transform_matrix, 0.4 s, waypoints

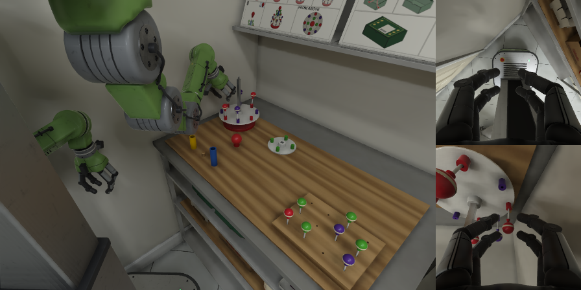R 700 -344 137, 46 -30 -83, 60 80 4, 29, tips 18 -23 147, 18 22 147, -18 23 147, -18 -23 147. L 242 70 25, 0 0 -100, 0 -100 0, 29, tips 18 23 147, 18 -22 146, -18 -22 146, -18 22 146. Base. Camera -320 -386 619, 80 7 -60, 5 -100 -6
right matrix: -0.652 0.599 0.464 0.700 0.519 0.799 -0.304 -0.344 -0.553 0.043 -0.832 0.137; gripper: 0.029; thumb: 0.018 -0.023 0.147; index: 0.018 0.022 0.147; middle: -0.018 0.023 0.147; ring: -0.018 -0.023 0.147
left matrix: 1.000 -0.001 -0.001 0.242 -0.001 -1.000 0.002 0.070 -0.001 -0.002 -1.000 0.025; gripper: 0.029; thumb: 0.018 0.023 0.147; index: 0.018 -0.022 0.146; middle: -0.018 -0.022 0.146; ring: -0.018 0.022 0.146
base: 0.000 0.000 0.000

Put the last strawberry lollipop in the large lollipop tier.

right matrix: -0.654 0.599 0.463 0.665 0.518 0.800 -0.303 -0.339 -0.552 0.042 -0.833 0.188; gripper: 0.031; thumb: 0.018 -0.024 0.147; index: 0.018 0.024 0.147; middle: -0.018 0.024 0.147; ring: -0.018 -0.024 0.147
left matrix: 1.000 -0.001 0.000 0.242 -0.001 -1.000 0.002 0.070 0.000 -0.002 -1.000 0.025; index: 0.018 -0.023 0.147; middle: -0.018 -0.023 0.147; ring: -0.018 0.023 0.147
